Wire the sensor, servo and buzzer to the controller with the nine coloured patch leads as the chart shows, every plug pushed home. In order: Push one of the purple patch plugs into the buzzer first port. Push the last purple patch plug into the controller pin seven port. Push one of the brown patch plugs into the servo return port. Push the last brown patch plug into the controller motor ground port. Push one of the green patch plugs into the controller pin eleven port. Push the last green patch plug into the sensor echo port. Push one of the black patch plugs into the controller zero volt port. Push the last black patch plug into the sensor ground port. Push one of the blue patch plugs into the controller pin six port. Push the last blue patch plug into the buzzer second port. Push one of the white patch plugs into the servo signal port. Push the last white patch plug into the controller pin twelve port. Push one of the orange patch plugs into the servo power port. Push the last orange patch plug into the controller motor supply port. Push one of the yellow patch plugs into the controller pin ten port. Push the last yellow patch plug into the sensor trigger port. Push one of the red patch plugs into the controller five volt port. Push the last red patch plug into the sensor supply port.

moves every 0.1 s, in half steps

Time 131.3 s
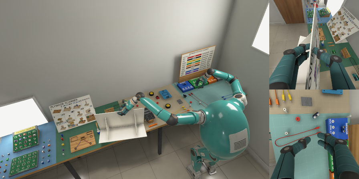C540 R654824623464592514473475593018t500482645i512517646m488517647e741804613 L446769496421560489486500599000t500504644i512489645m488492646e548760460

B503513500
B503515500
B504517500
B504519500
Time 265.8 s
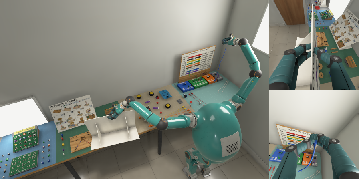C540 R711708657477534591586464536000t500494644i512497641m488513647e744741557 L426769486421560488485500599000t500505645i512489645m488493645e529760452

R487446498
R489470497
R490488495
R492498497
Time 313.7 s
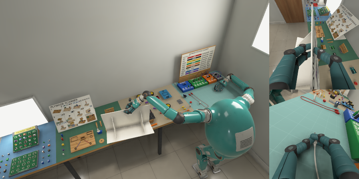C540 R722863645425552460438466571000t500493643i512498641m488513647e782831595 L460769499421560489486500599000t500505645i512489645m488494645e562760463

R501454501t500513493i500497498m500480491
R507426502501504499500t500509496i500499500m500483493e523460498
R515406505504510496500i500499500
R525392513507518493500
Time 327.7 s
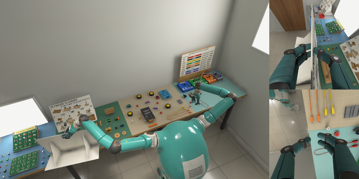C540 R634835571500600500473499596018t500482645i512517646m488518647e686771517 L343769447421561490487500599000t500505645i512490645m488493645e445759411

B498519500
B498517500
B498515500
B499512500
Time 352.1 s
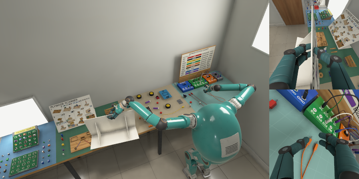C540 R686853643481563576557444560026t500478645i512520647m488521647e765801574 L426769487421560489486500599000t500505645i512489645m488494645e528760452

R500504497511542557500
R500506497508532547500
R499506499505522536500
R500504500503512521500
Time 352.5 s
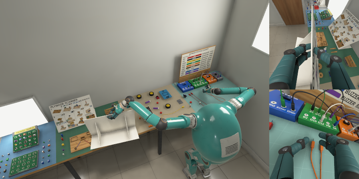C540 R686854643480552583583464543026t500478645i512520647m488521647e767810571 L426769487421560489486500599000t500505645i512489645m488494645e528760451

R501502501502506509500
hold
hold
R504512502t500503500i500497500m500496500e499498501
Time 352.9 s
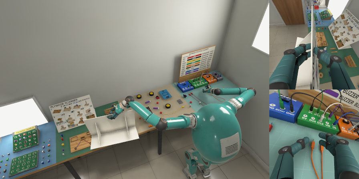C540 R686854643480551584584465541026t500478645i512520647m488521647e767811571 L426769487421560489486500599000t500505645i512489645m488494645e528760451

R507524502500502500500t500503499i500497499m500497499
R508532503t500514495i500489496m500489496
R506534503499502499500t500503499i500497499m500498499
R504528502t500512496i500490497m500490497
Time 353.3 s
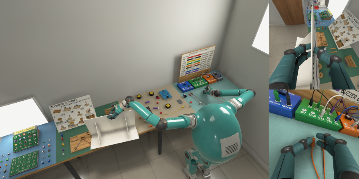C540 R687860644481551584585465540010t500487642i512513644m488514644e767815570 L426769487421560489486500599000t500505645i512489645m488494645e528760452

R503522500t500495503i500504502m500503502
R501516501t500504500i500497500m500497500
R500512500t500493503i500506502m500505502
Rt500495502m500504502
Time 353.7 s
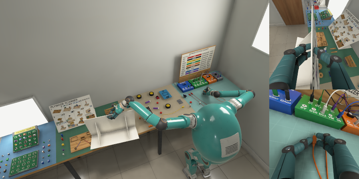C540 R687864644482551584585465540011t500486644i512514645m488514645e766818570 L426769487421560489486500599000t500505645i512489645m488494645e528760452

hold
Ri500502501m500502501
Rt500497501
Rt500496501
Rt500498501m500499500
Rt500503501i500495500m500495500
hold
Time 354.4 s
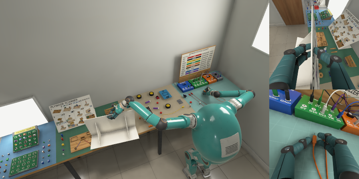C540 R687864644482551584585465540016t500484645i512517647m488516647e767818570 L426769487421560489486500599000t500505645i512489645m488494645e528760452

Rt500504500i500495500m500495500
Rt500505500i500495500m500494500
Rt500505500i500495500m500494500
Rt500500499i500495500m500499500
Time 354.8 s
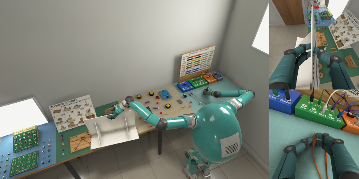C540 R687864644482551584585465540007t500488646i512511647m488512647e767818570 L426769487421560489486500599000t500505645i512489645m488494645e528760452

Rt500499500i500495500
Rt500503499i500499500m500496499
Rt500517493i500491495m500486494
Rt500528485i500483490m500477489
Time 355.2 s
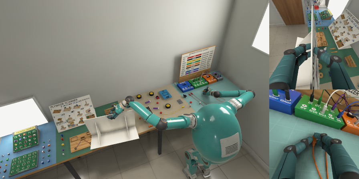C540 R687864644482551584585465540002t500489646i512506646m488511648e767818570 L426769487421560489486500599000t500505645i512489645m488494645e528760452

Rt500533478i500477486m500470483
Rt500527483i500485491m500471484
R500486500t500519489i500492496m500474487
R500464500501498499500t500513494i500498499m500478490
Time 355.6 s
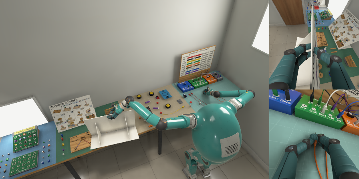C540 R687863644482551584585465540000t500493644i512497641m488513648e767817570 L426769487421560489486500599000t500505645i512489645m488494645e528760452

R508440503502484485500t500510495i500500501m500481491
R519428507502464463500i500499500
R532428511504450448500t500513494i500497499m500480491
R540440515506444438500
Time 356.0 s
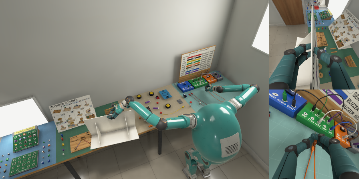C540 R691849645475555580562446556000t500492644i512499643m488512648e769794568 L426769487421560489486500599000t500505645i512489645m488494645e528760452

R544452516508442434500i500497498
R543466515509444435500t500517491i500495497m500477489
R543478515509446438500t500513493i500497498m500480491
R546486518510448437500t500517491i500495497m500478489
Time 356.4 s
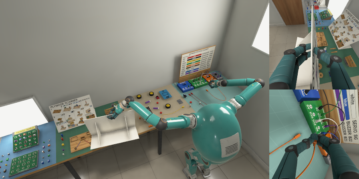C540 R700841648472564572503426567000t500492645i512498642m488512648e768774561 L426769487421560489486500599000t500505645i512489645m488494645e528760452

R544492519510448437500t500515492i500496498m500478490
R543498521509450435500t500516491i500495497m500477489
R540500523507454437500t500520489i500492496m500474487
R537500534505456434500t500523486i500490494m500471485
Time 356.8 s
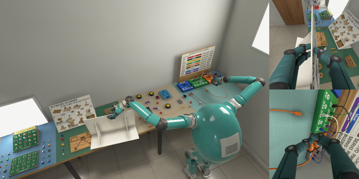C540 R709840652478570568452432555000t500492644i512498642m488512648e767772560 L426769487421560489486500599000t500505645i512489645m488494645e528760452

R530500548502458434500t500526484i500488493m500469483
R528500564498458432500t500527482i500487492m500467481e499618558
R520502582492458429500t500527483
R505504592488460430500
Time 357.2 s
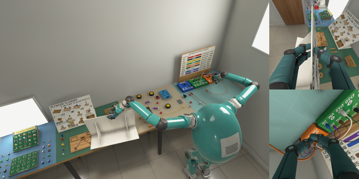C540 R717840666497579561409473531000t500493644i512496641m488512648e766795573 L426769487421560489486500599000t500505645i512489645m488494645e528759452

R490516590486466440500
R482524581487472453500
R485530554492482470500
R491528529497492484500
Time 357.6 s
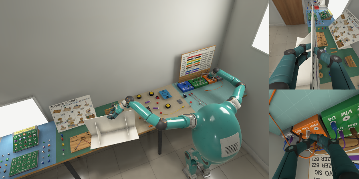C540 R714845682512584553401508511000t500493644i512496641m488512648e749807590 L425769487421561489486500599000t500505645i512489645m488494645e528759451

R498516513
Rt500521488i500492495m500470484
R500500500t500515492i500496498m500475487
Rt500510496i500501500m500479490
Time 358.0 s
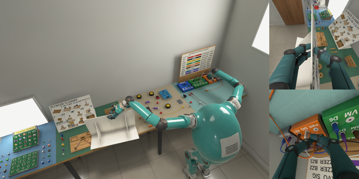C540 R714847683514584553401510510000t500493644i512496641m488512648e747808591 L426769487421560489486500599000t500505645i512489645m488494645e528759451

R500502500t500510496
R500508500503500500500
R499514499
R499514499
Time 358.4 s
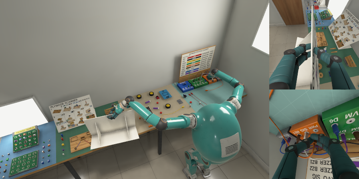C540 R714849683514583554401510511000t500492645i512498642m488512648e748809591 L426769487421560489486500599000t500505645i512489645m488494645e528760451

R499512501
R500512500
R500510500t500515493m500483494
R501510499t500516492i500497499m500482493
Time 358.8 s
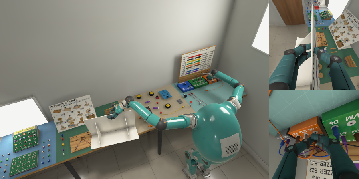C540 R714850683514583554401510511000t500492645i512498642m488512647e748809591 L426769487421560489486500599000t500505645i512489645m488494645e528759451

R501512501499500499500t500519489i500495498m500480491
R501512501t500522487i500492496m500476489
Rt500524485i500490494m500473487
Rt500526483i500488493m500471485
